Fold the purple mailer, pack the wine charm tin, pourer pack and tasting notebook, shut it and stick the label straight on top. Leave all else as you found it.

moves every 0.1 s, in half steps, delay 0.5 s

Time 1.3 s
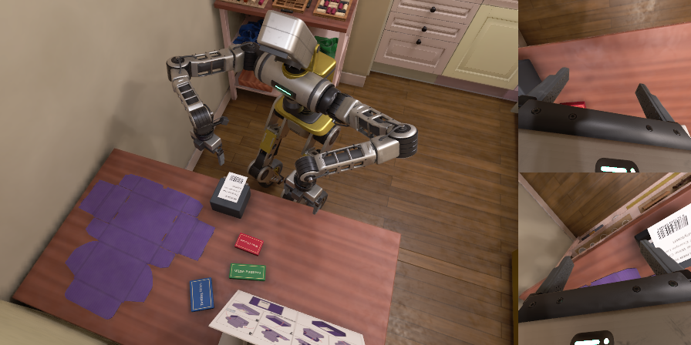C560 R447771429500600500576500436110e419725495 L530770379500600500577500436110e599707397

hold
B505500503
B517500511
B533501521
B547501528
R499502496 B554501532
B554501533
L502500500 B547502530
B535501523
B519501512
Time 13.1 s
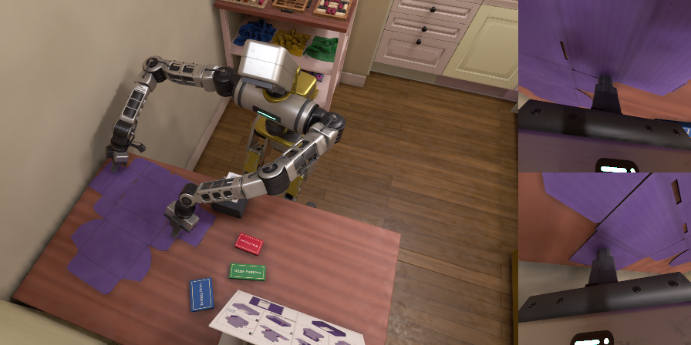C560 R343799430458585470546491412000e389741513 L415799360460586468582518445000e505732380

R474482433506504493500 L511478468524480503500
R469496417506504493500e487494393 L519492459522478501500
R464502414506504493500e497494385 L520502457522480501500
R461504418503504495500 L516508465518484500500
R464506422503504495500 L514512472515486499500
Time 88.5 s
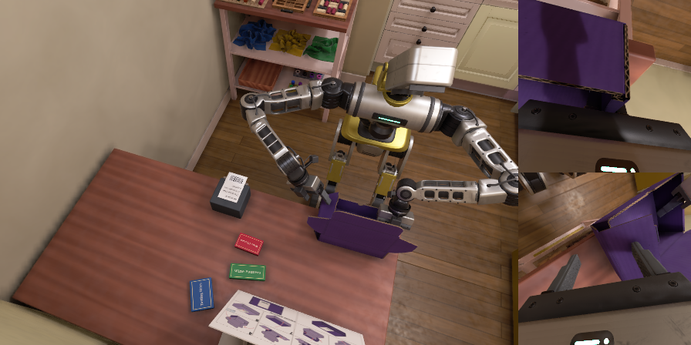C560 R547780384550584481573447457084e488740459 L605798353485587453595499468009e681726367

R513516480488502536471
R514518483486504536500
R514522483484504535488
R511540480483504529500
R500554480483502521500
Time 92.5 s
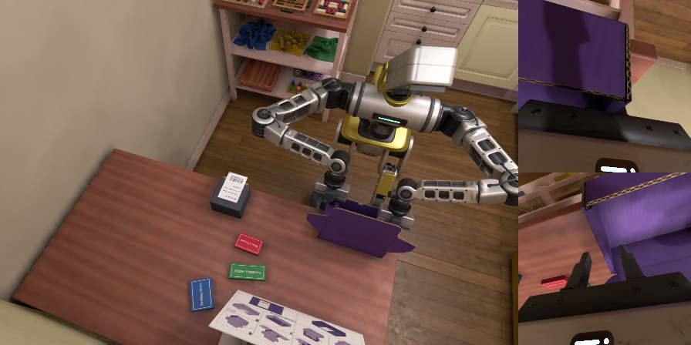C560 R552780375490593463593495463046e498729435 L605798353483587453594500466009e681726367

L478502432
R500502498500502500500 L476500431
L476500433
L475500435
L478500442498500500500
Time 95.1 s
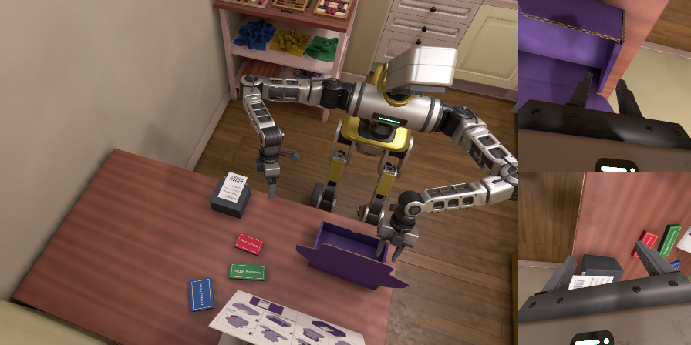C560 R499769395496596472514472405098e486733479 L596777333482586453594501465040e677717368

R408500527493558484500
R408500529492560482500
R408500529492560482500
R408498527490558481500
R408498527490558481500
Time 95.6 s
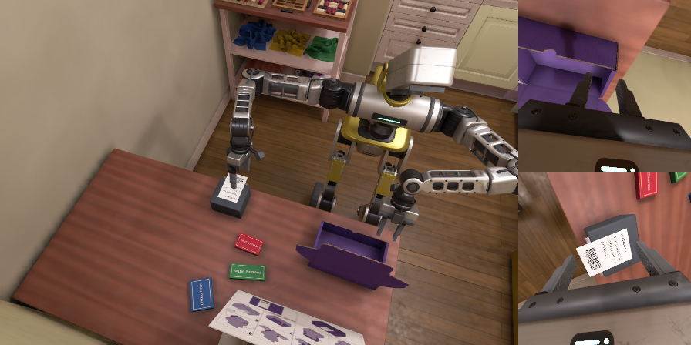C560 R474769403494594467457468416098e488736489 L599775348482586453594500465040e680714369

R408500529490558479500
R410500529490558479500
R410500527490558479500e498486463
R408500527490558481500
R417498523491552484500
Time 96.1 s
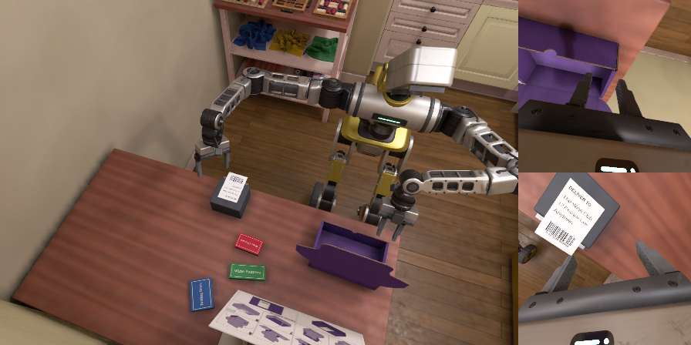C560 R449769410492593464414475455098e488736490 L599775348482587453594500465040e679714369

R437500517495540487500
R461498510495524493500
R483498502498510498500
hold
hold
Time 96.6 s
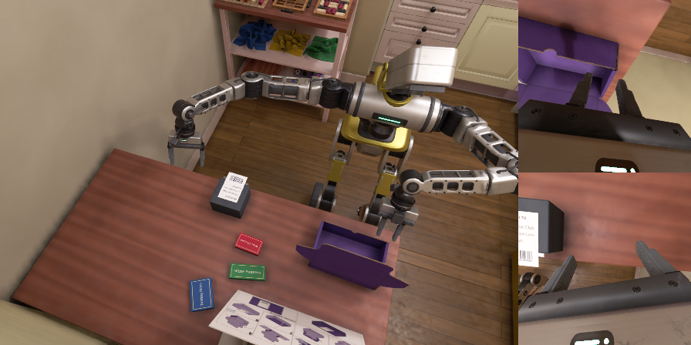C560 R424769418490591460401493509098e487734482 L599775348482587453594500465040e679714369

R500500500
hold
hold
R500498500
hold
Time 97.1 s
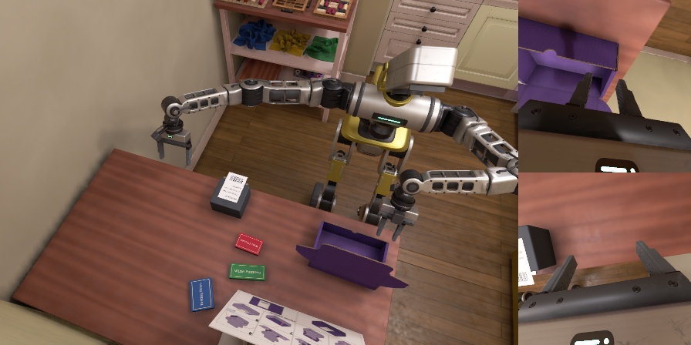C560 R415769421488591460404501529098e487731471 L599776348482587453594500465040e679714369

hold
hold
B503500495
B513500482
R500502502 B526499464
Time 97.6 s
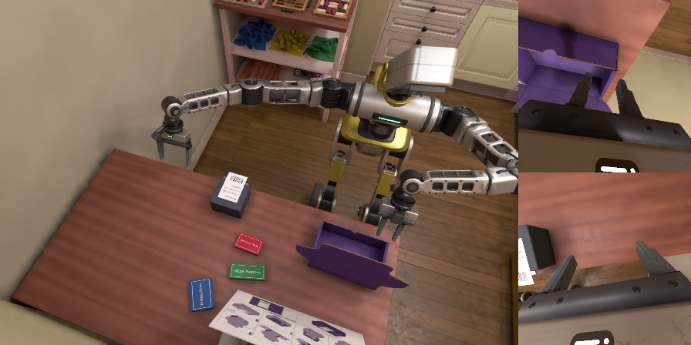C560 R415769421488591460404500529098e487731471 L599776348482587453594500465040e679714369

R498504502 L497502497 B537498449
B542498442
B541498443
L500500500 B535499452
B523499467
B510499486
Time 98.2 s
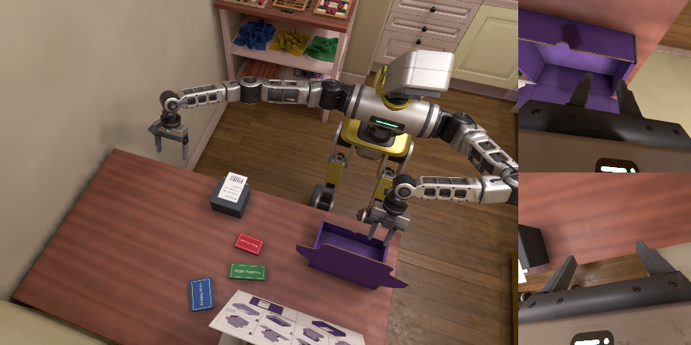C560 R409768430485591461407500536098e485731473 L588775343479587455591500458040e672714361

R502498498 L506498501 B501500504
L504498501 B499500519
R501498496 B500500531
R499500496 L500500498 B501500543
B502500553
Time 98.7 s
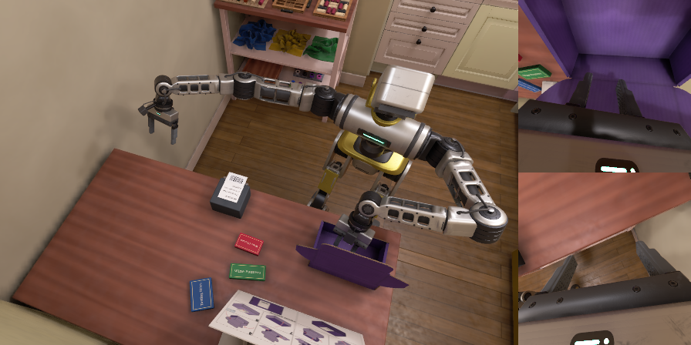C560 R398769449479591464414500551098e480732480 L559776333472587459582500443040e643714335

R503498497 L502500498500498500500 B503500561
R501500496 B503500568
L500500500 B503500574
L502500500 B503500577
L502500500 B504500577
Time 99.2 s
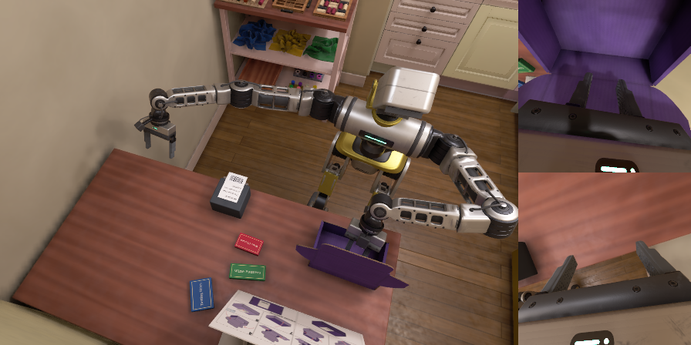C560 R399769427483591462409500542098e478732469 L571775329476587456588500452040e652714338

B504501575
B503501572
B502500567
B502500559
R498500502 B502500549
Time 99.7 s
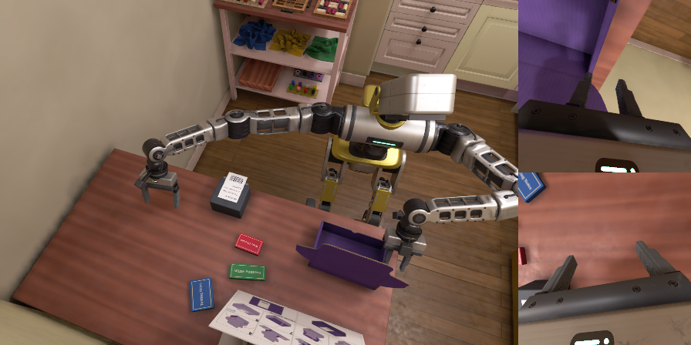C560 R411769370494591459401500516098e475731434 L603775322489587451598500478040e678714352

L498500500 B502500539
R498500502 B501500527
R497500503 B500500514
R497500505 L498500500
R497500503
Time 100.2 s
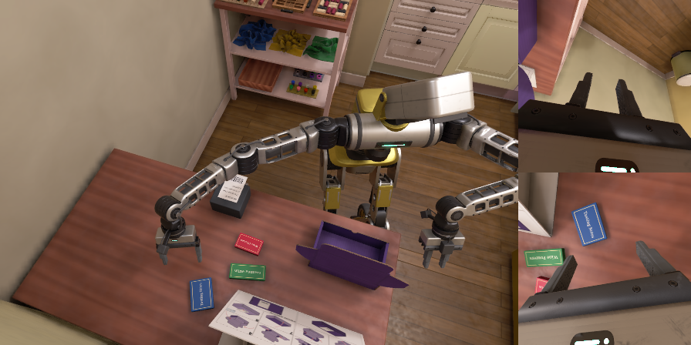C560 R436769323504591458400500491098e482731399 L634775324501587450600500503040e699714372

L498500500
hold
hold
hold
R502530498
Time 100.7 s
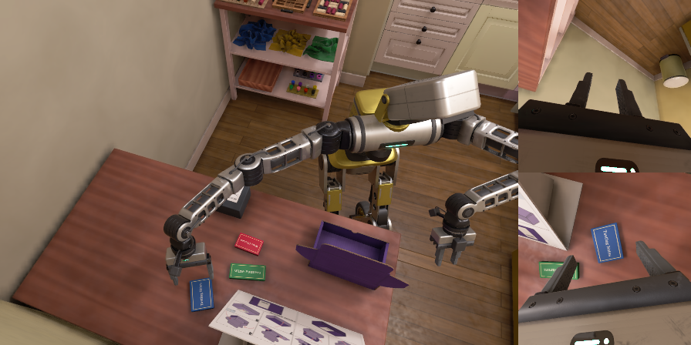C560 R444769312507591459401500484098e487732388 L641775326505587450600500510040e705714380

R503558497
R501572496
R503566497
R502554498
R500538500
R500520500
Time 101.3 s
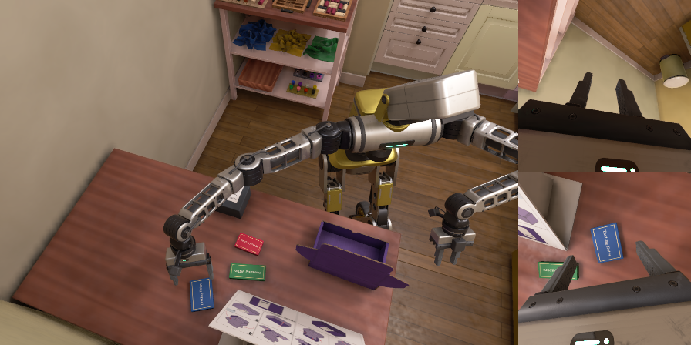C560 R444771312507591458401500484098e486733389 L641775326505587450600500510040e704714380

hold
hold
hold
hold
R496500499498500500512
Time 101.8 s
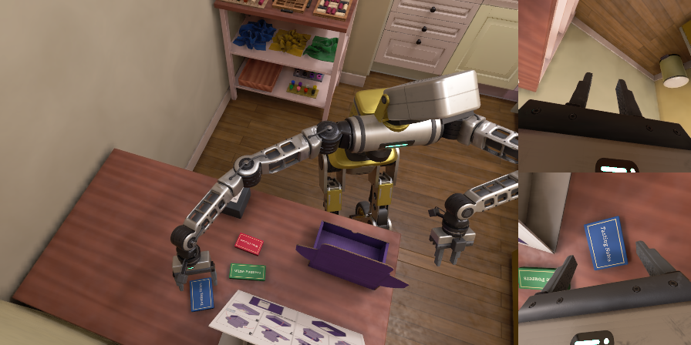C560 R444787311507591459401500484098e485738391 L641775326505587450600500510040e704714380

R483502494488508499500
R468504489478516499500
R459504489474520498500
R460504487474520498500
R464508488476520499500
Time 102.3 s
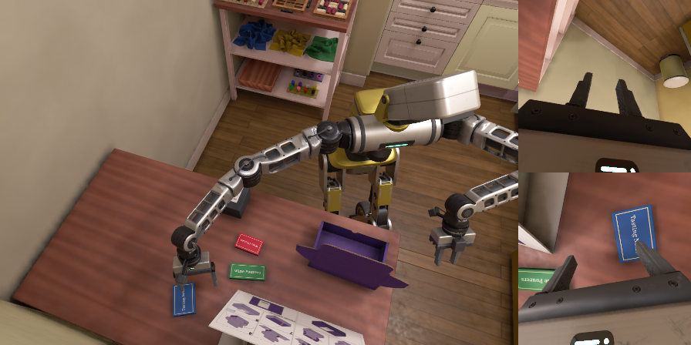C560 R444787311507591459401500484098e485738391 L641775326505587450600500510040e704714380

R470516489480516500500
R480528496487510501500
R494538499
R500542500
R500542500
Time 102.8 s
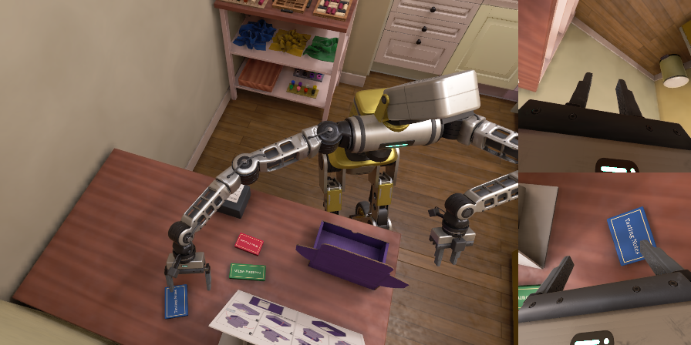C560 R436788308501582442400500498110e483740394 L641775326505587450600500510040e704714380

R500526500
R502522500503498497496
hold
hold
hold
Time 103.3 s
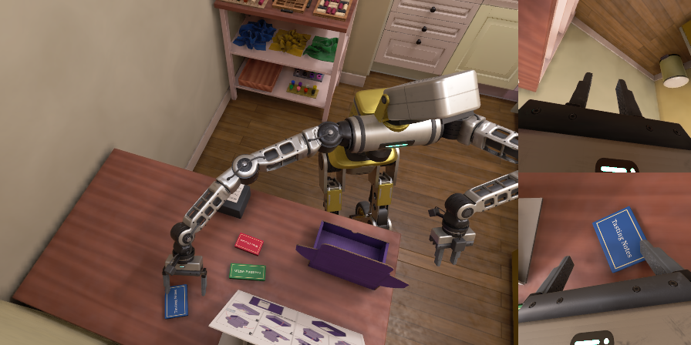C560 R432796307496575435400500506110e483744395 L641775326505587450600500510040e704714380

hold
R506520501504500493496
hold
R508520502506498493496
hold
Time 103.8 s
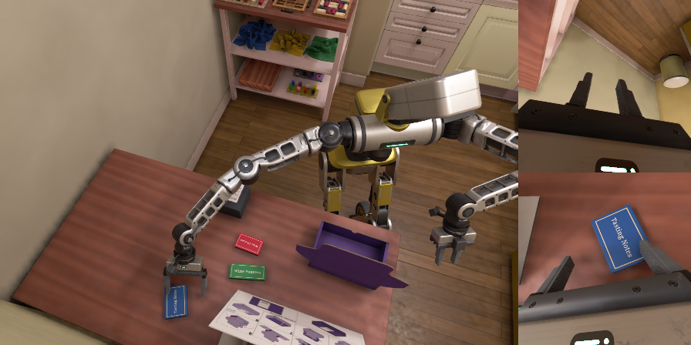C560 R432797307494574433400498506109e483745395 L642775326504587450600501510040e704714380

R510520500506498493496
hold
R510520500504498493496
hold
R512520501506498491496
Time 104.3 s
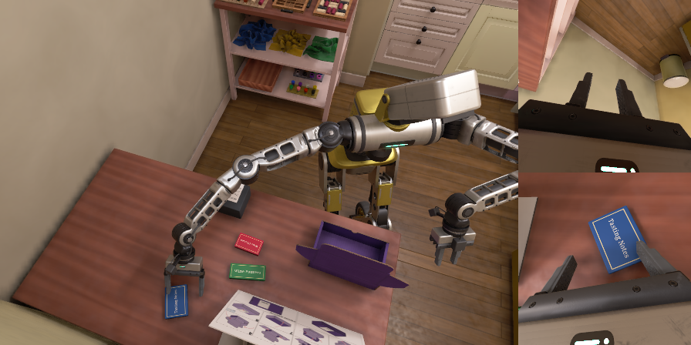C560 R431797307493574433400497506098e483745395 L642775326505587450600500510040e704714380

hold
R513520499506498493496
hold
R513520499506498491496
hold
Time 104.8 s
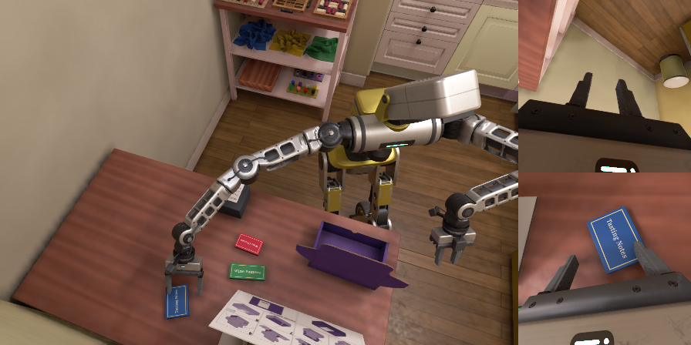C560 R431797307493573432400496506092e483745396 L642775326505587450600500510040e704714380

R513520499504498493496
hold
R513520499506498493496
hold
R513520499506498491496
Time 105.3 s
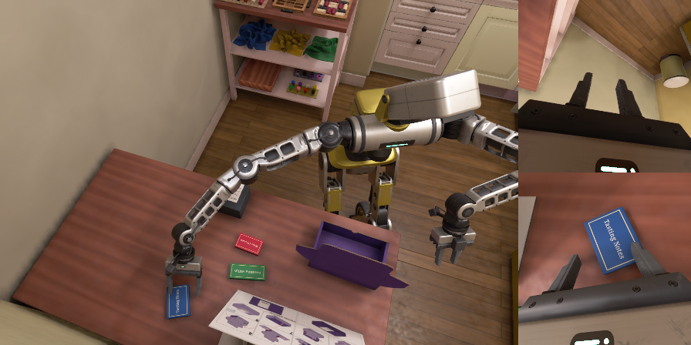C560 R431797307493574433400497507083e483745395 L642775326505587450600500510040e704714380

hold
R513522499504496493496
hold
R513522499506498493496
hold
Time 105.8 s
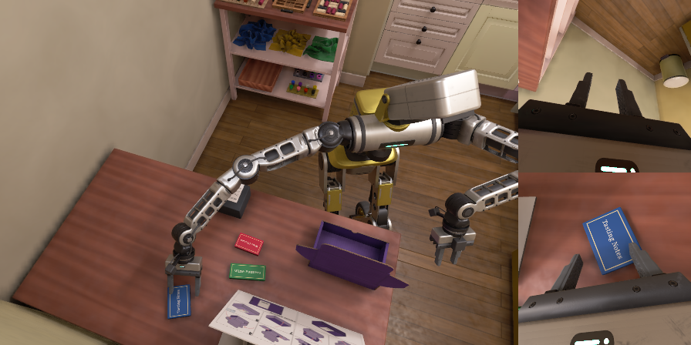C560 R431797307493574433400497507077e483745396 L642775326505587450600500510040e704714380

R515522499506498493496
hold
R513522499506496493496
hold
R513522499506498493496
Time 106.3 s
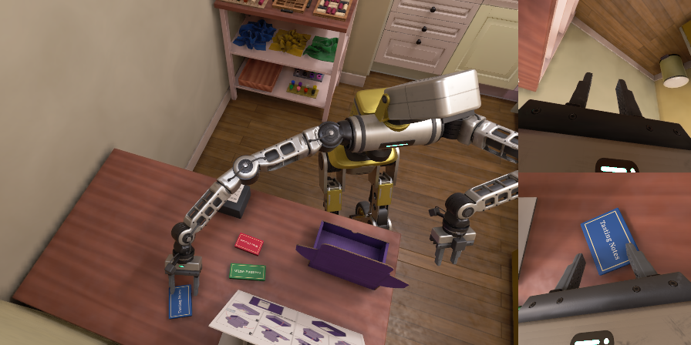C560 R431797307493574433400497507068e483745395 L642775326505587450600500510040e704714380

hold
R513522499506498493496
hold
R515522499506496493496
hold
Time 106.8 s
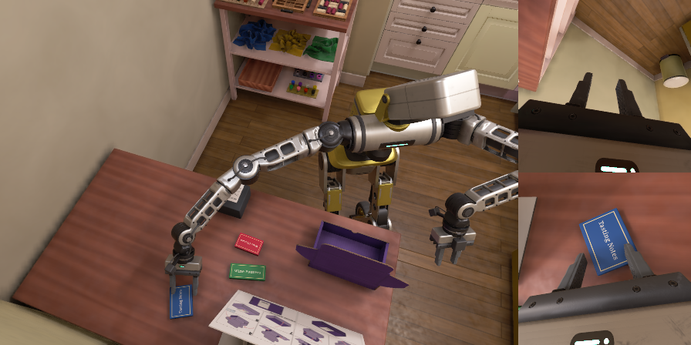C560 R431797307493574433400497507062e483745395 L642775326505587450600500510040e704714380

R513522497506498493496
hold
hold
R513522499
R513522499505496495496
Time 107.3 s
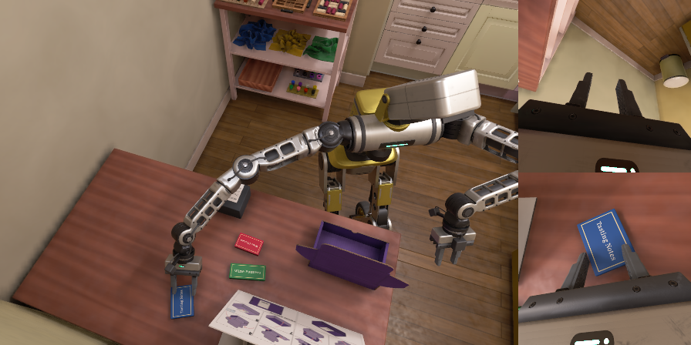C560 R431797307493574433400497507054e483745396 L642775326505587450600500510040e704714380

hold
hold
hold
R511522498505498495496
hold
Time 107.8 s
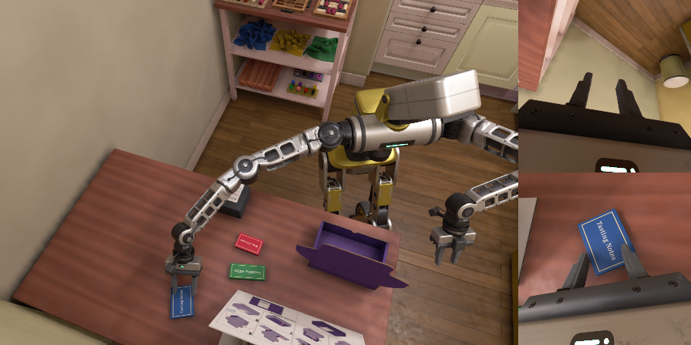C560 R431797308493574433400498507052e483745396 L642775326505587450600500510040e704714380

hold
hold
R509522498505498495496
hold
hold
hold
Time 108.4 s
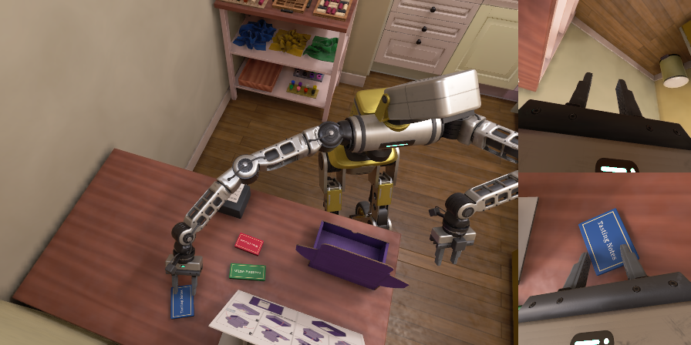C560 R431797308494574433400498507049e483745396 L642775326505587450600500510040e704714380

R509522498505498495496
L495502495
hold
L495502497
R507522497505498495506
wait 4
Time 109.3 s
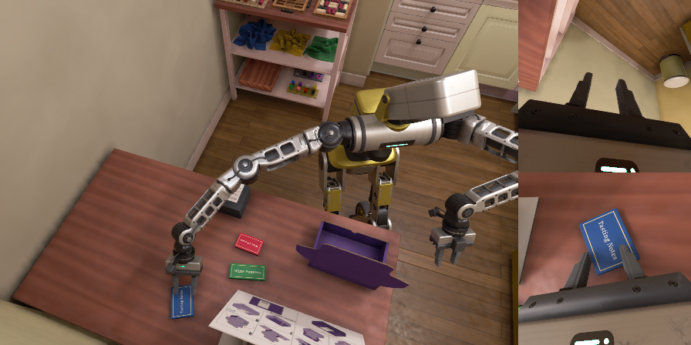C560 R431797308494574433400498507048e483745396 L641775326505587450600500510040e704714379

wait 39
R506522499505498497506
hold
hold
R506524499505500497506
hold
R504524499507498497500
hold
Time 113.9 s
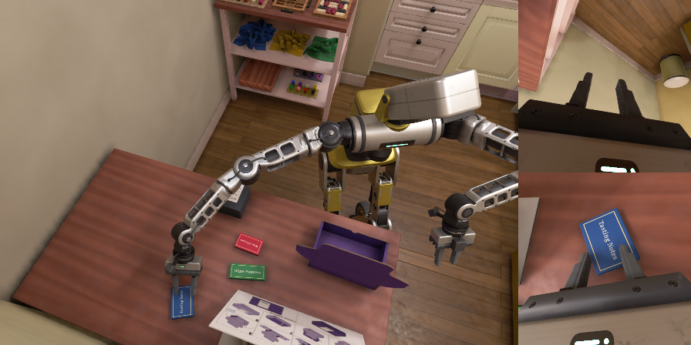C560 R431797307495574433400499506047e483745395 L641775326505587450600500510040e704714379

hold
hold
hold
hold
R505518503505498497510
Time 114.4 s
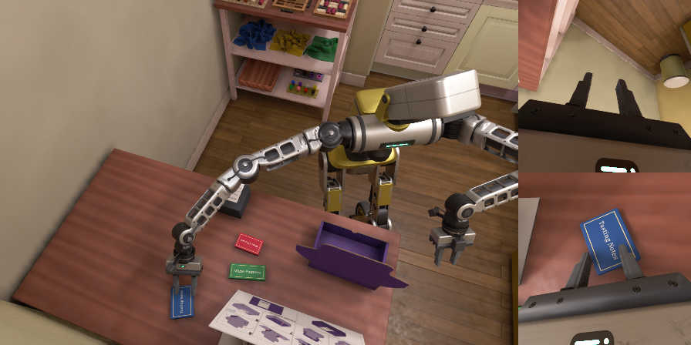C560 R432797307495574433400498506046e483745396 L641775326505587450600500510040e704714379

R507516508505498497507
R516514520505500497500
R534514534
R544514542
R546514541
R549514539
R547512537
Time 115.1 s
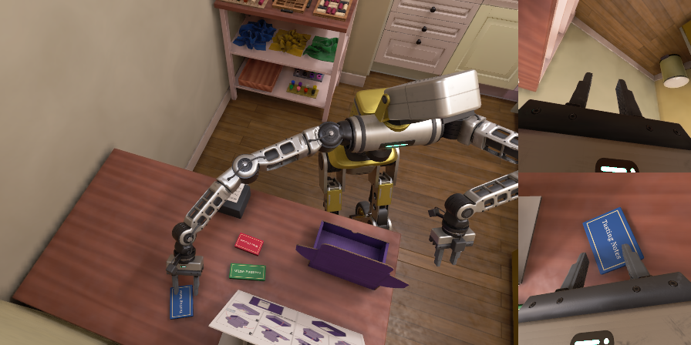C560 R432797307495574433400498505056e483744397 L641776326505587450600500510040e704714379

R531496525
R512478509507498495540
R497476493523490499540
R490486488539480500540
R489496485545478502513
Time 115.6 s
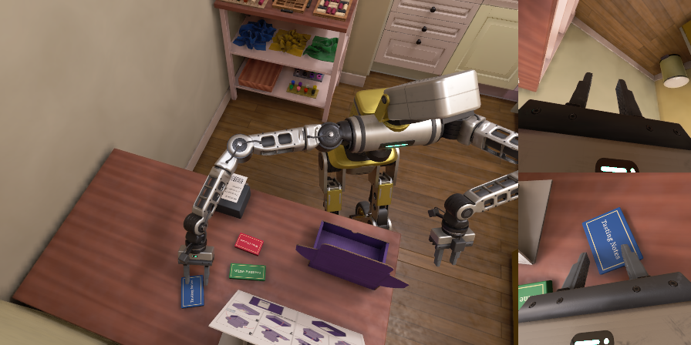C560 R442797317494574433400498506053e478737414 L641775326505587450600500510040e704714379

R488500487543480501500
R493500494533486501500
R500500498
R500500502504498501500
R498500502
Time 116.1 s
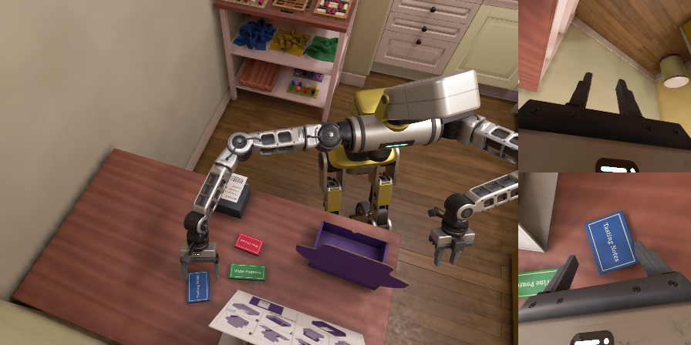C560 R444793318500584445400499498094e479738411 L641775326505587450600500510040e704714379

hold
hold
R494514501500502500500
R487528501500504500500
R492536500
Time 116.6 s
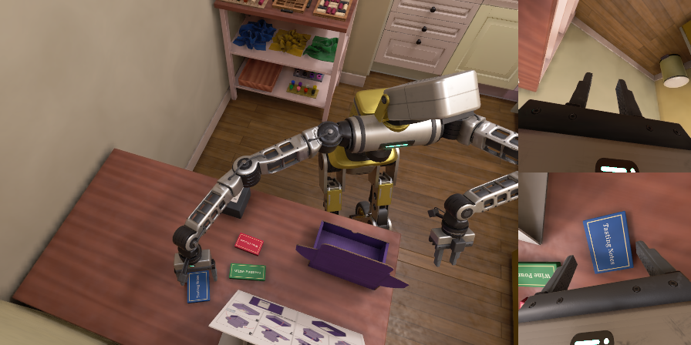C560 R443793317505594466401500487098e484742393 L641775326505587450600500510040e704714379

R498534502
R500520500
R500506500
hold
R498500500500500500497
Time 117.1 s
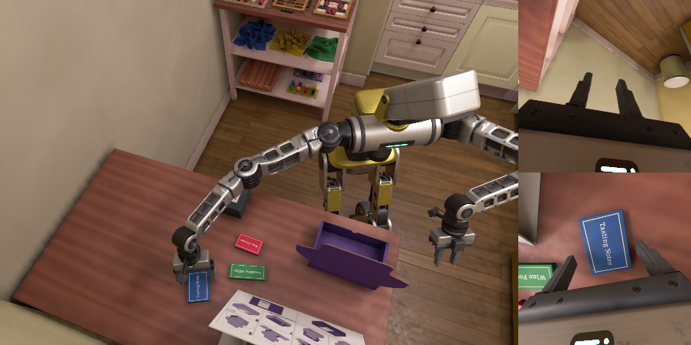C560 R442796317504594466401500489098e485743391 L641776326505587450600500510040e704714379

hold
hold
R502500500500500500497
hold
R500500502500500500497
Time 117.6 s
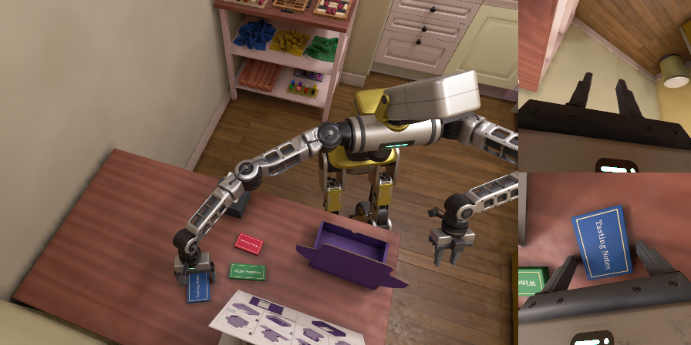C560 R441800317504594466401500489098e485744391 L641776325505587450600500510040e704714379

hold
R500500500500500500497
hold
R500500500500500500497
hold
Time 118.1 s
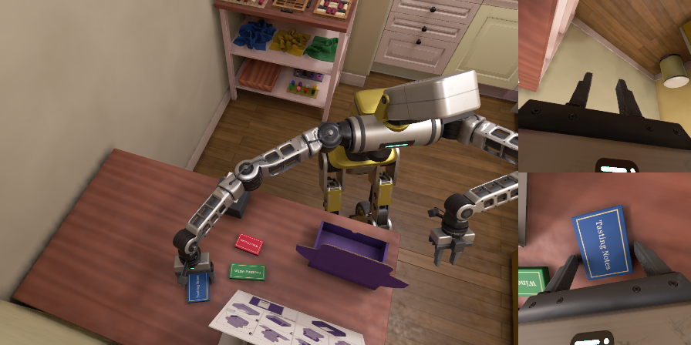C560 R441800317504594466401500489092e485745391 L641776326505587450600500510040e704714379

R500500500500500500497
hold
R500500500500500500497
hold
R500500500500500500497
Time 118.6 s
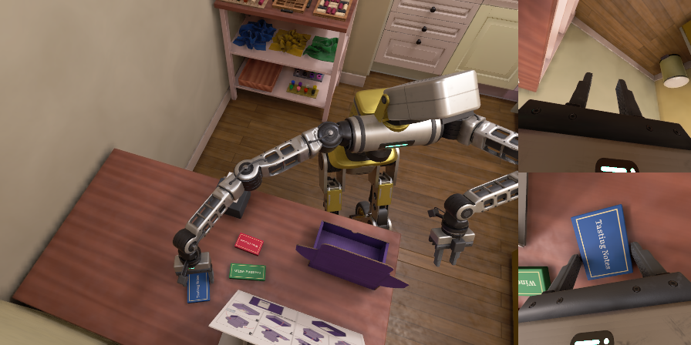C560 R441800317504594466401500489083e485745391 L641776325505587450600500510040e704714379

hold
R500500500500500500497
hold
hold
R500494500
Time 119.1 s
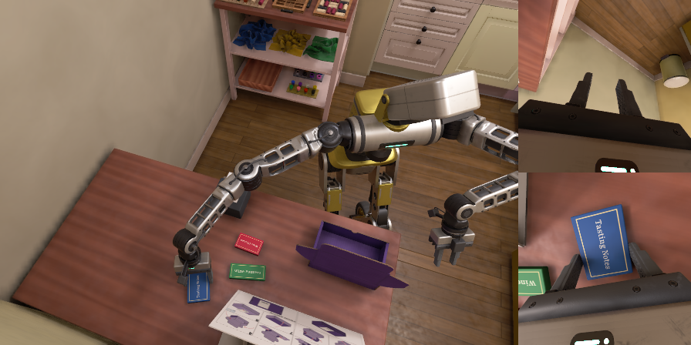C560 R441800317504594466401500489077e485745391 L641776326505587450600500510040e704714379

R504458501
R511424506
R533432519500494502500
R555462530502486502500
R571480540502482502500
R582482545502480502500
R589482550502478502500
